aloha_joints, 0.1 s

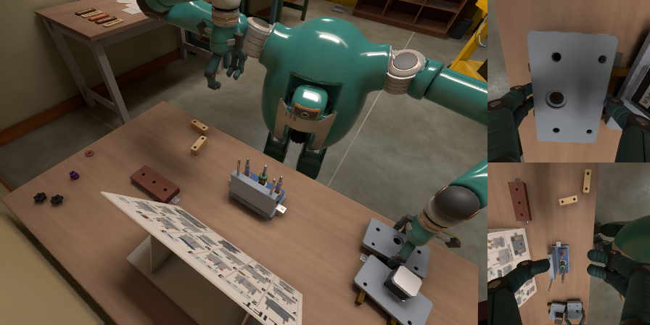R joints 108 82 -54 121 -55 107 86, 316 -225 337, 0 0 -100, -97 22 0, 50, tips 0 -34 131, 12 33 132, -12 33 132. L joints 73 82 -74 105 -90 73 26, 437 357 35, 0 0 -100, 97 -25 0, 94, tips 0 57 145, 12 -55 147, -12 -55 146. Torso joints 473. Base. Camera 851 4 682, -63 -19 -75, -34 94 6
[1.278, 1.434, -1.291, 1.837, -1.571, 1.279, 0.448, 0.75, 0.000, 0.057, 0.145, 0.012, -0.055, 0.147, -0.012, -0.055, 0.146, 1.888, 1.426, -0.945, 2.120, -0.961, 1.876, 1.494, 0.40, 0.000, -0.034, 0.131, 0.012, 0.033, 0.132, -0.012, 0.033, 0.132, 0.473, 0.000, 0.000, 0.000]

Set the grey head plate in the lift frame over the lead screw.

[1.297, 1.448, -1.278, 1.849, -1.553, 1.305, 0.450, 0.63, 0.000, 0.020, 0.142, 0.012, -0.026, 0.145, -0.012, -0.024, 0.145, 1.888, 1.427, -0.945, 2.121, -0.960, 1.875, 1.494, 0.40, 0.000, -0.034, 0.131, 0.012, 0.033, 0.132, -0.012, 0.033, 0.132, 0.473, 0.000, 0.000, 0.000]
